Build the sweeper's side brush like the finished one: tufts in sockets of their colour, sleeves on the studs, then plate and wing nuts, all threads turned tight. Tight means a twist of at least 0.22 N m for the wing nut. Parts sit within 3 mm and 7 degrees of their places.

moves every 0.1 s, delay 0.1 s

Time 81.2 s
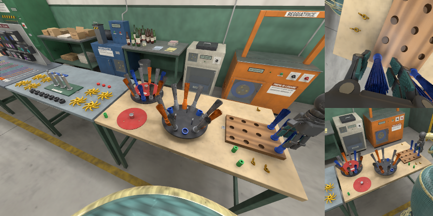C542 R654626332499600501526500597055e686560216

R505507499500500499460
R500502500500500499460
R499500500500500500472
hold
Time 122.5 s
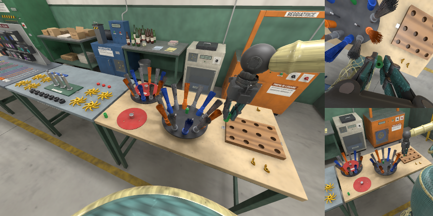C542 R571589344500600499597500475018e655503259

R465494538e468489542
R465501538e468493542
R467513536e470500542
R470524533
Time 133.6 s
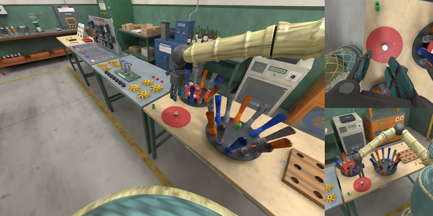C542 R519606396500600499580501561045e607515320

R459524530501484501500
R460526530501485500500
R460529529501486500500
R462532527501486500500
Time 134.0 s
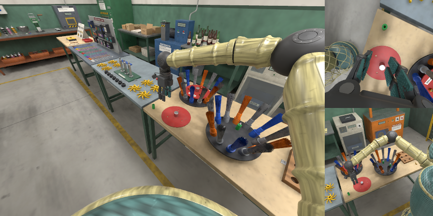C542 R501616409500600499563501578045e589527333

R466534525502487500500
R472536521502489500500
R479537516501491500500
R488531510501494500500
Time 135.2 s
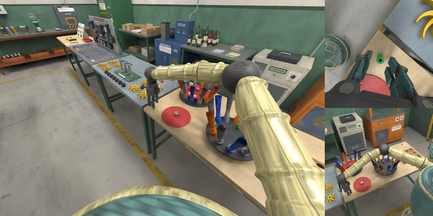C542 R482641422499600500541500591045e568549344

R499511501500500500460
R499508499500500500460
R500505499500500500461
hold
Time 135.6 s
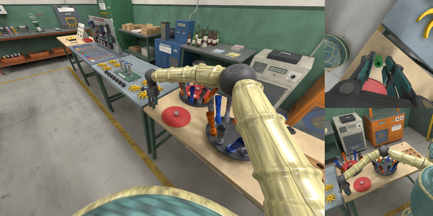C542 R481645423499600500541501591019e567552344

hold
R500493500
R501482499
R505470496500501500500
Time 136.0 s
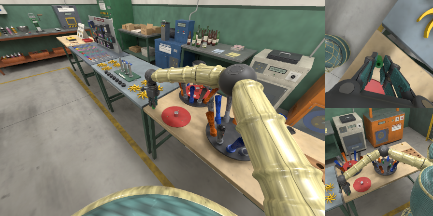C542 R481644423499600500541501591018e567552344

R511463491500502500500
R521460486500503500500e525467488
R530463480500504500500
R536466475499504500500
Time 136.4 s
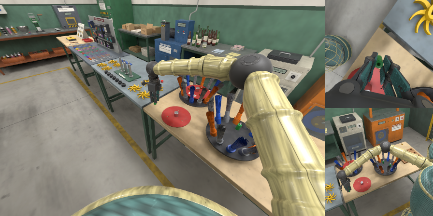C542 R486629419499600500543500590018e574541341

R538468473499504500500
R538470473499505500500
R539472473499506500500
R540474473499506500500
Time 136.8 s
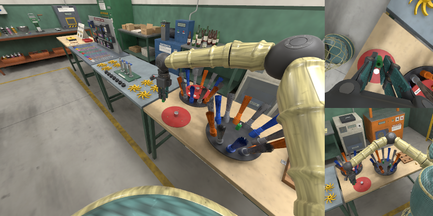C542 R502615408499600501549500587018e593528332

R541474472499505500500
R541475472499506500500
R541476472499506499500
R542477472499506499500
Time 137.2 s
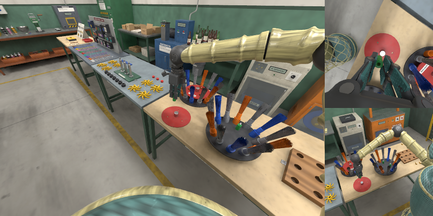C542 R520604396499600501557500582018e611518320

R543478472499506500500
R543479473499506500500
R544480473499506500500
R544481473499506500500
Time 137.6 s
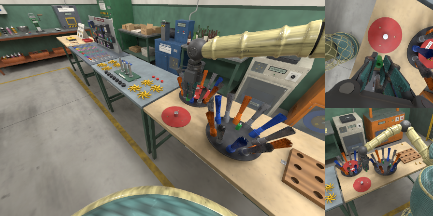C542 R539594385499600501564500577018e627512305

R544482473499506499500
R545483473499506499500
R546486473499506500500
R546493473499506500500
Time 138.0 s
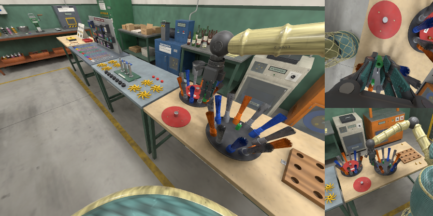C542 R559586373499600501570500571018e643509288

R546501473499506499500
R541515476499505499500
R534528480499505500500
R526541485499505500500
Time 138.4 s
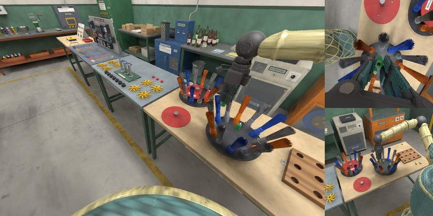C542 R578586362499600501576500565018e656513271

R518547490499504500500
R509547495500503499500
R504542497500503499500
R501531499
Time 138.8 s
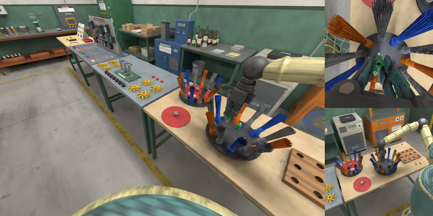C542 R587606357499600500580501560018e663521268

R500521500
R500511500
hold
hold
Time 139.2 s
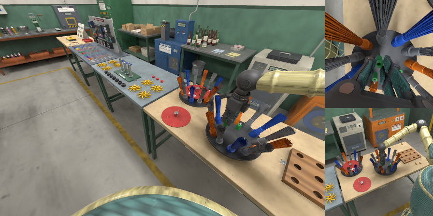C542 R587616357500600500581500559018e663524270

hold
hold
R499501500
R499503499
R499508499
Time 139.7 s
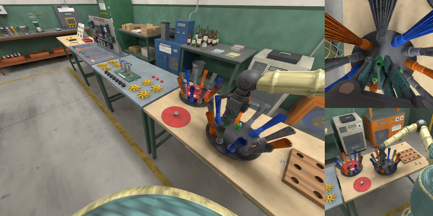C542 R587616357500600500581500559018e663524270

R499514500
R499523500
R500529500e502513508
R500527500e503514507
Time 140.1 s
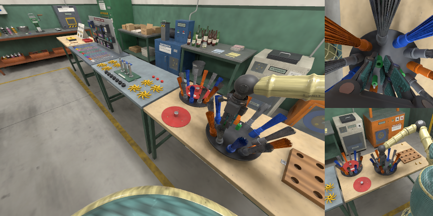C542 R587623357500600500581500559018e663526272

R500520500
R499510500
hold
hold
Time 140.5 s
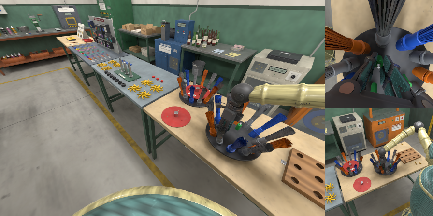C542 R587632357500600500581500559018e664531275

hold
R500500500500500500518
hold
hold
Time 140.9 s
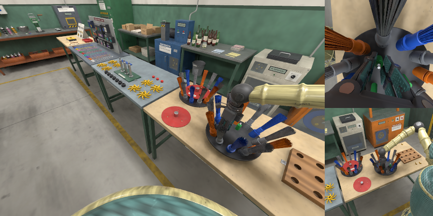C542 R587632357500600500581500559028e664531275

R499500500
R499498500
R499490500
R500480500
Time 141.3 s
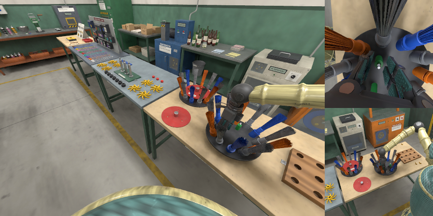C542 R587631357500600500581500559036e664530275

R499467500
R498457500
R497450501
R496448503
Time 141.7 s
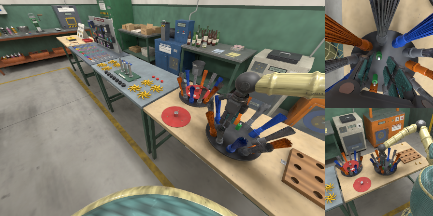C542 R587616357500600500581500559036e663525271

R493447505
R489448508e490482499
R483454513
R477463517500499500503
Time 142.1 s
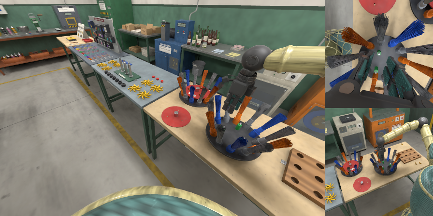C542 R583592360500600500581500559036e660516268

R470478522
R465493525500500500510
R462507528
R460516530500500500508
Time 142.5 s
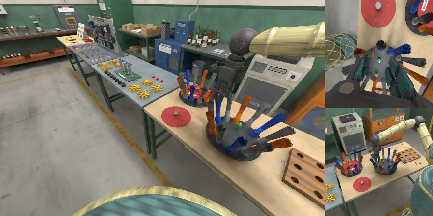C542 R569585369500600500580500559046e650509278

R459520530
R458523530501499500503
R459525529
R461527529
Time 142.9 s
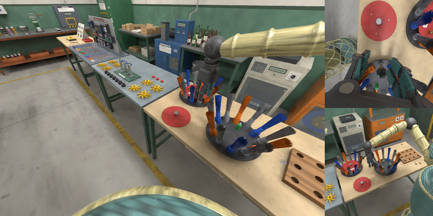C542 R551594382500600499580500560056e636509296

R463530528
R464532527
R467537524
R471541521
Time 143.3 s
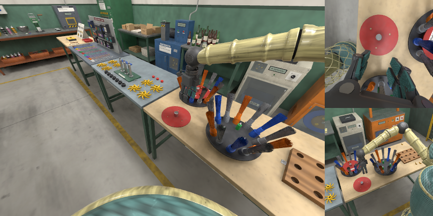C542 R535607394500600499580500560056e621515312

R477546517501499501500
R482549514
R488548508
R493542505
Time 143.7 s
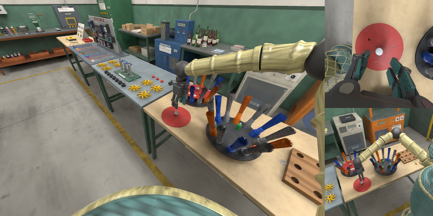C542 R525627401499600499579501561056e610525324

R497533502
R500523500
R500512500
R500504500500500500500
